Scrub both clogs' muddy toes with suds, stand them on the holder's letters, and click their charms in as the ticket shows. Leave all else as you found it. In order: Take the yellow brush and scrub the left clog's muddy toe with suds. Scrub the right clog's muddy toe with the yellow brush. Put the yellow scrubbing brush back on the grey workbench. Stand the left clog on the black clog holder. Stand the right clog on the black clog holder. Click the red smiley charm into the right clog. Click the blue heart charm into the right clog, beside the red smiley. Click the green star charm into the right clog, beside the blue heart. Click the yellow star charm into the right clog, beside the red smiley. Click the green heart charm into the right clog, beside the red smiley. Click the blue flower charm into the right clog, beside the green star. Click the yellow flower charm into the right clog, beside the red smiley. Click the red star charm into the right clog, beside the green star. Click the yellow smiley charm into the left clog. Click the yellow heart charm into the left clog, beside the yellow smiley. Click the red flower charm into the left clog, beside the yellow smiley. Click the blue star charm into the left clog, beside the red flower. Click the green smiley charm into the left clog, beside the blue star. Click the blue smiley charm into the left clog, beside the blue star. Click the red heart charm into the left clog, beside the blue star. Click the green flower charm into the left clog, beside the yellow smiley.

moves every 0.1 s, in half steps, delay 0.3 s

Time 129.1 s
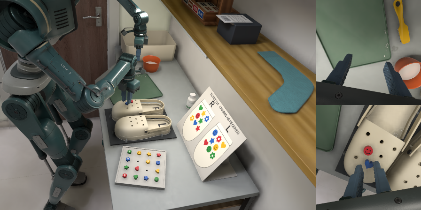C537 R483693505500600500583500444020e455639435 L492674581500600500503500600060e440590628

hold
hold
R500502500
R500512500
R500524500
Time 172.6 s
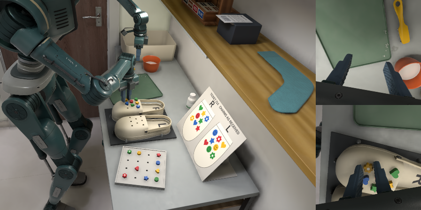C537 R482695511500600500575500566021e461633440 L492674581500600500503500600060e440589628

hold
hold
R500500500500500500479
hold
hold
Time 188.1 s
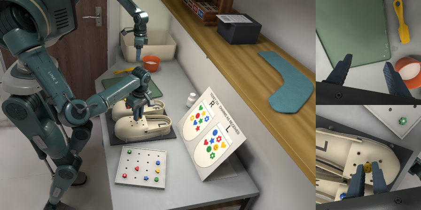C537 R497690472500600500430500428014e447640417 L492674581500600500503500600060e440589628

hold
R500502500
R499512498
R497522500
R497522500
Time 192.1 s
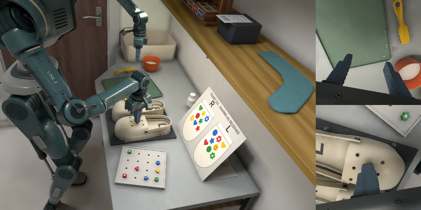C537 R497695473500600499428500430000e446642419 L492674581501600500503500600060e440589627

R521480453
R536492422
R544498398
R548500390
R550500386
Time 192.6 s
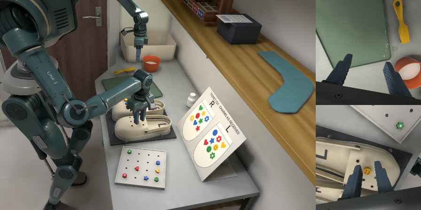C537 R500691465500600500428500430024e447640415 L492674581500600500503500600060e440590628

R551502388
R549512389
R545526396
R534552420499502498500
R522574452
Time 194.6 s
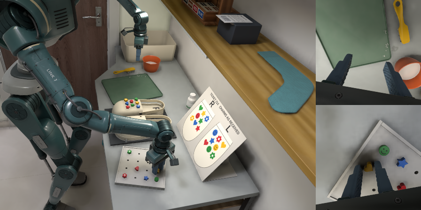C537 R521712420500600500428500430024e451632409 L492674581500600500503500600060e440589628

R500496500
R500484500
R500466500500498500500
R500436500500494500500
R498412507500488500500e490484467
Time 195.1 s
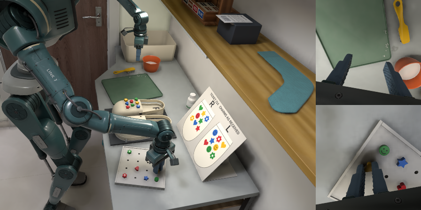C537 R521712421500600500428500430014e451632409 L492674581500600500503500600060e440589628

R487410537500484500500e490490477
R475426572500482503500
R467458600500482503500
R463488616500484500500
R461504623500484500500
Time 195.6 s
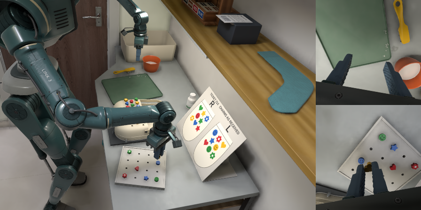C537 R519692426500600500435500424014e449629402 L492674581500600500503500600060e440589628

R461504620501484502500
R465504612501486502500
R469504598502488499500
R478504572500492500500
R487502543500496500500
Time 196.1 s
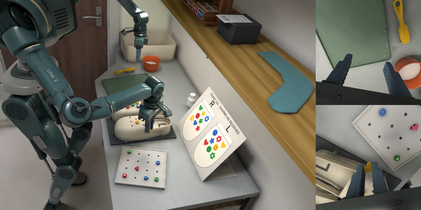C537 R510689454500600499447499415014e450634410 L492674581500600500503500600060e440589628

R494500518
hold
R500502500
hold
R500502500
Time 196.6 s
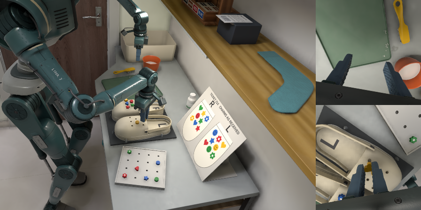C537 R504690471500600500453500412014e452637418 L492674581500600500503500600060e440589627

R500512500501498502500
R500522500
R500524500
R500520500
R500518500
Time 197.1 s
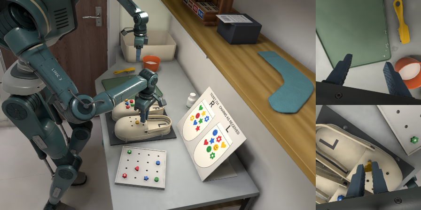C537 R504692471499600500453500412014e452637418 L492674581500600500503500600060e440589628

R500514500
R500508500
hold
hold
R500504500500500500510
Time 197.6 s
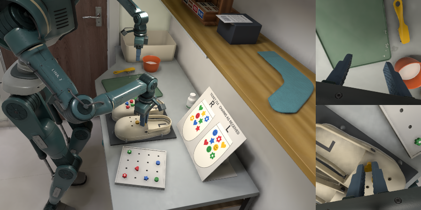C537 R504697471499600500453500412014e451638419 L492674581500600500503500600060e440589628

R500504500500500500506
hold
hold
R499490498
R499474496
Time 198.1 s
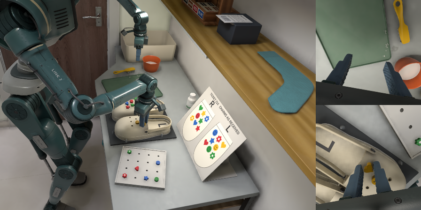C537 R504697471499600500453500412020e451638419 L492674581500600500503500600060e440589628

R499474496
R499490498
R500502500
R500504500500500500480
hold
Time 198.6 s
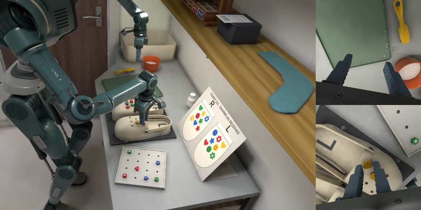C537 R504693471500600500453500412020e451637418 L492674581500600500503500600060e440589628

hold
hold
hold
hold
R500502500
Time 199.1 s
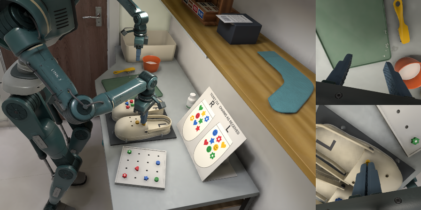C537 R504694471500600500453500412000e451637418 L492674581500600500503500600060e440589628

R500512500
R500524500
R501528502
R500540500
R500542500
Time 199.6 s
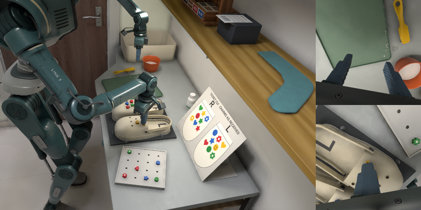C537 R504695471500600500453500412000e451637418 L492674581500600500503500600060e440589628

hold
hold
hold
R500516500
R500496500500500500524
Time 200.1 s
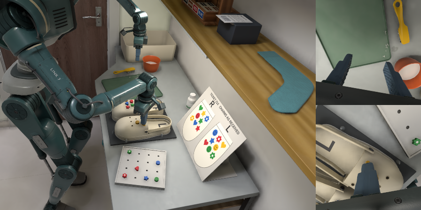C537 R504695470500600500453500412000e451637418 L492673581501600500503500600060e440589627

R499480496500498500500
R496470483500494500500e496496483
R485478449502482499500
R477494412500470500500
R473500389500462500500
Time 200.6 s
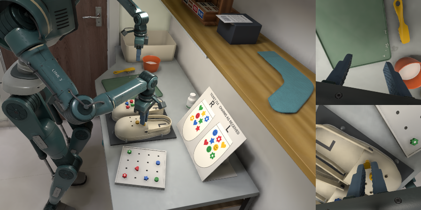C537 R504692470499600500455499411018e451637418 L492674581500600500503500600060e440590628

R468500380500456500500
R465500377501456502500
R467502378501456502500
R467510376500452500500
R470524386500450500500
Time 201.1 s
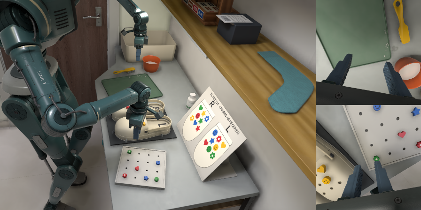C537 R497691443500600500485500401024e442631397 L492673581500600500503500600060e440590628

R478552413500452500500
R486576444500454500500
R492568472500466500500
R496544493499482498500
R500522500499492498500
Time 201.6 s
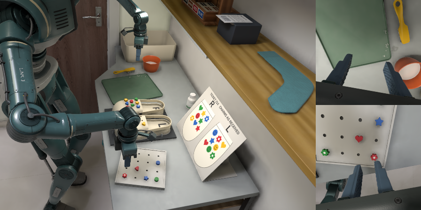C537 R489699414499600500530500404024e428620380 L492674581500600500503500600060e440590628

hold
hold
hold
R500512500
R502524499
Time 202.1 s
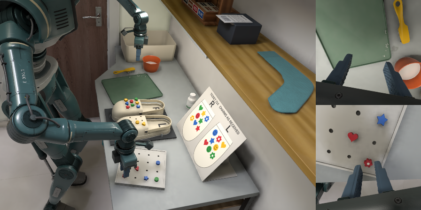C537 R489707412500600500542500409024e427623382 L492674581500600500503500600060e440590628

R500526500
R500518503
R500510500
R500504500500500500476
hold
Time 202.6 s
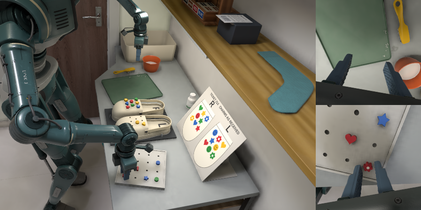C537 R489711412500600500542500409024e427625383 L492674581500600500503500600060e440590628

hold
hold
R500498500
R500486500
R502466499500496500500
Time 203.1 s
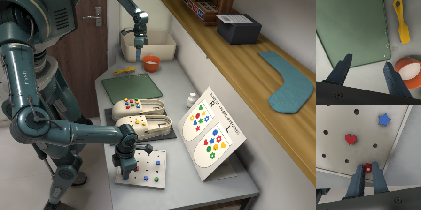C537 R489712412500600500542500409015e428625384 L492674581500600500503500600060e440590628

R500436500500484500500
R501412507500474500500
R509408538498464501500
R516426574500458503500
R522460602500458500500
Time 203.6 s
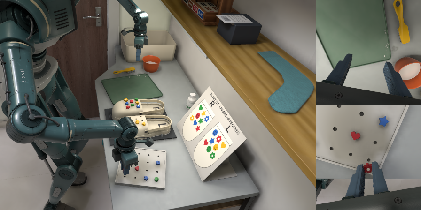C537 R489702412500600500549500413015e427622381 L492674581500600500503500600060e440590628

R525486618500462500500
R525500624500464500500
R526504623500464500500
R528504624500464500500
R526502623500466500500
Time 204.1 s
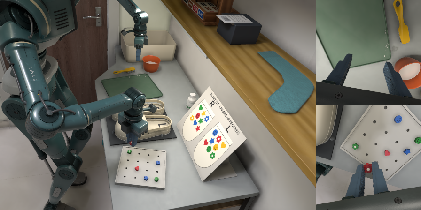C537 R494689436500600499577500436015e437622386 L492674581500600500503500600060e440590628

R524504614502468499500
R521504601502472499500
R516502574502478499500
R509500545500486500500
R504500520
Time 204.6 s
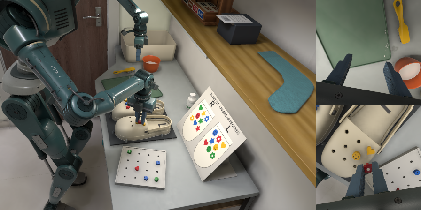C537 R501690469500600499593500464015e454629408 L492674581500600500503500600060e440590628

hold
hold
hold
hold
R500512500
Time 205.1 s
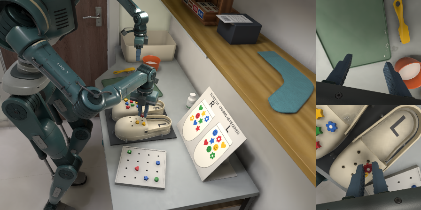C537 R503690478500600499596500472015e459629418 L492674581500600500503500600060e440590628

R499522498
R499524498
R500522500
R501518502
R500514500
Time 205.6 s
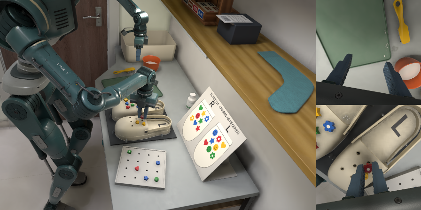C537 R502693477500600499596500472015e458630418 L492674581500600500503500600060e440590628

hold
hold
R500504500501500502510
R500504500501500502506
hold
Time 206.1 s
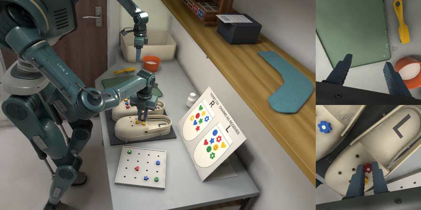C537 R502696478500600499596500472015e458631419 L492674581500600500503500600060e440590628

hold
R500492497
R500476497
R500474500
R500490500
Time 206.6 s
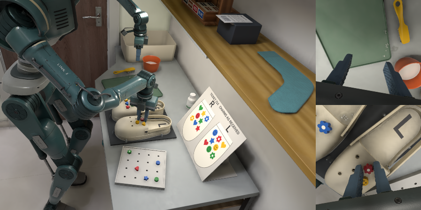C537 R502697478499600500596501472021e458631419 L492674581500600500503500600060e440590628

R500502500
R500502500500500500479
hold
hold
hold
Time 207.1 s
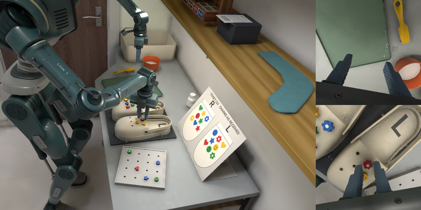C537 R503693477499600500596500472021e458630418 L492674581500600500503500600060e440590628

hold
hold
R500502500
R500514500
R500526500
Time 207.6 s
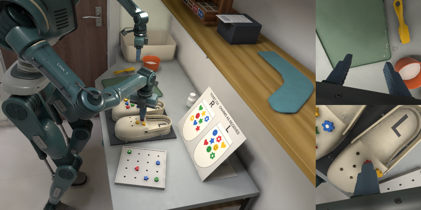C537 R503693477500600500596500472000e458630418 L492674581500600500503500600060e440590628

R500530500
R500538500
R500540500
R500540500
hold
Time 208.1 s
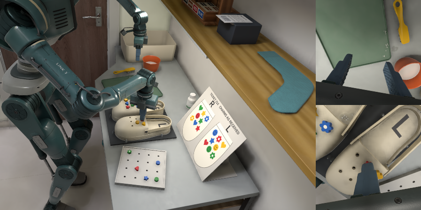C537 R503695477500600500596500472000e458631418 L492673581501600500503500600060e440589628

hold
R500516500
R500496500500500500526e493504495
R500482497502498499500
R501472486502496499500
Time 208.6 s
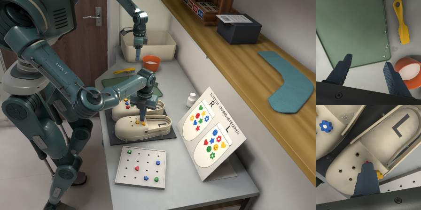C537 R503695477500600499596500472000e458631419 L492673581501600500503500600060e440590627

R505478454500488500500
R509492418500478500500
R511498396500470500500
R510500386500466500500
R512500382500466500500
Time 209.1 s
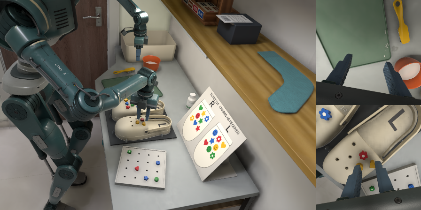C537 R503691470500600500598500479026e458629414 L492674581500600500503500600060e440590628

R512500379500466500500
R513500380500466500500
R512502382500464500500
R513514383500462500500
R511532393500460500500
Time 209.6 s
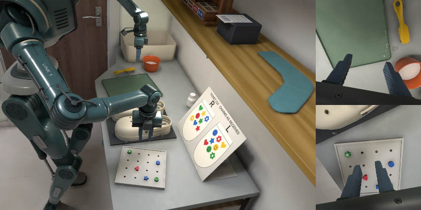C537 R506691439500600500599500510026e450621395 L492674581500600500503500600060e440590628

R506556421500460500500
R505572454500464500500
R504564480499476498500
R500540494497486500500
R498518501
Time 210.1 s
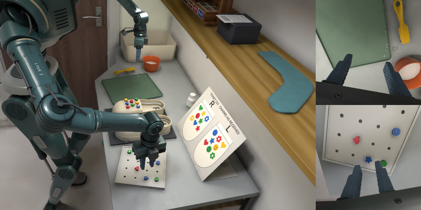C537 R509697413500600500591500542026e444617387 L492674581500600500503500600060e440590628

R500506500
hold
hold
R500512503502500499500
R498524501
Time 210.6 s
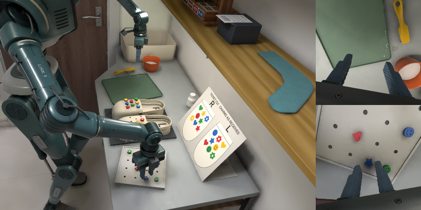C537 R509707410500600499585501553026e445620390 L492674581500600500503500600060e440590628

R500526500
R500518500
R500510500
R500504500500500500474
hold
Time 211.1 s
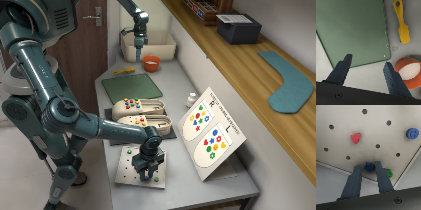C537 R509712410500600500585500553026e445622392 L492674581500600500503500600060e440590628

hold
hold
R500498500
R500484500
R500464500500498500500
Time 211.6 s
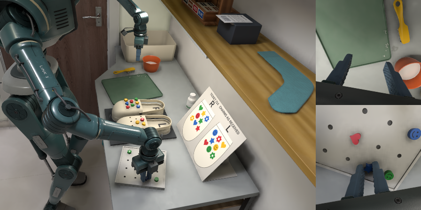C537 R509712410500600500585500553017e446622393 L492674581500600500503500600060e440590628

R500432500500496500500
R499408508500492500500
R492410543500488500500
R481430582501486502500
R476460610500488503500
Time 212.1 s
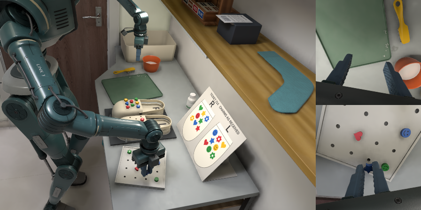C537 R509701410501600500584500555017e444619389 L492674581500600500503500600060e440590628

R477488623498490501500
R476502629500490500500
R475506627500488500500
R475506627501488502500
R475504627501490502500e535534568
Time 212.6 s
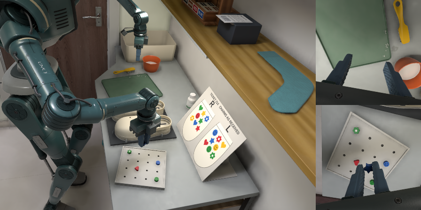C537 R504689437500600499577500564017e447616389 L492674581500600500503500600060e440590628

R477502617500490500500
R479502605502492499500
R486502578502494499500
R491502548500496500500
R497500521
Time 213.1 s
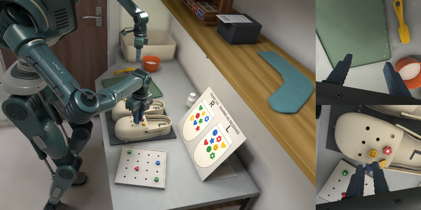C537 R497690470500600499570501571017e457624406 L492674581500600500503500600060e440590628

hold
hold
hold
hold
R498512501
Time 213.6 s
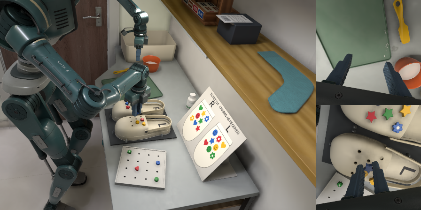C537 R496690479500600500568500573017e460626414 L492674581500600500503500600060e440590628

R498524501
R500526500
R502520499
R500516500
R498514501
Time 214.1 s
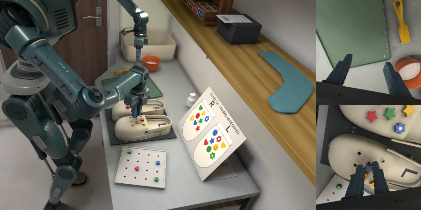C537 R495693479500600500568500573017e460627415 L492674581500600500503500600060e440590628

hold
R500504500
hold
hold
R500504500500500500510
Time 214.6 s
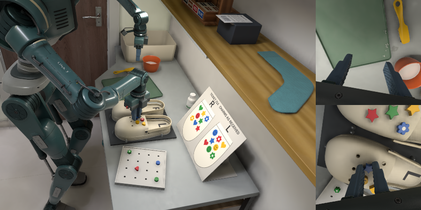C537 R496696479500600500568500573017e459628416 L492674581500600500503500600060e440590628

R500504500500500500505
hold
hold
R500490500
R500476500
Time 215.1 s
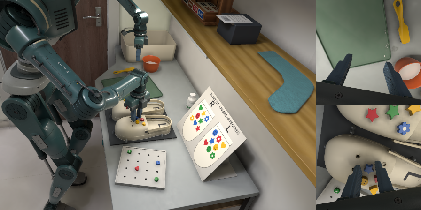C537 R496697479500600500568500573026e459628416 L492674581500600500503500600060e440590628

R500474500
R501490502
hold
R500504500
hold
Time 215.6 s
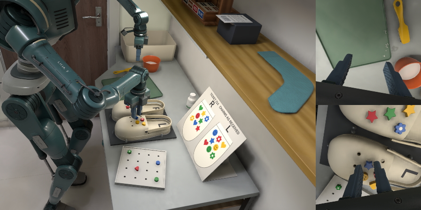C537 R495693480500600500568500573022e459627415 L492674581500600500503500600060e440590628

R500500500500500500479
hold
hold
hold
hold
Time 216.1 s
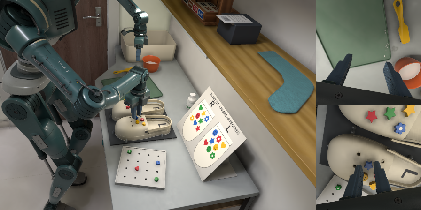C537 R496693480500600500568500573016e460627415 L492674581500600500503500600060e440590628

hold
R500508500
R500520500
R500528500
R500534500
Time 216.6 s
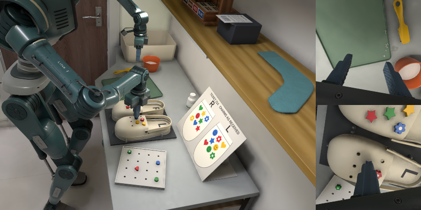C537 R496693480500600500568500573000e460627415 L492674581500600500503500600060e440590628

R499540498
R499542498
hold
hold
R499516498
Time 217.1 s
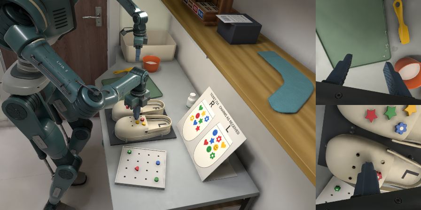C537 R496695480501600500568500573000e459627416 L492673581501600500503500600060e440589627

R499496498501500502525
R500480494500502500500
R507470483502506499500
R518478450502516499500e486490465
R529494414500528500500
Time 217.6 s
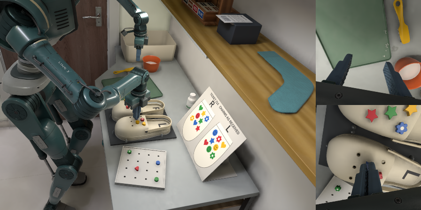C537 R496694479499600500568501573008e460627415 L492674581500600500503500600060e440590628

R535500393500536500500
R539500382500540500500
R540500378500540500500
R542502380500540500500
R540502381500540500500
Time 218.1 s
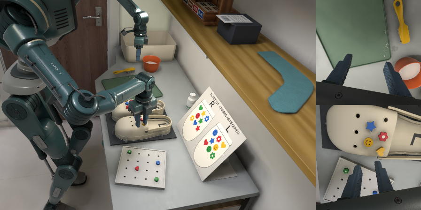C537 R503691459500600500583500555025e456624405 L492674581500600500503500600060e440589628

R540502381498540501500
R540510381500542500500
R538524388499544498500
R529552417499544498500
R518574447500542500500
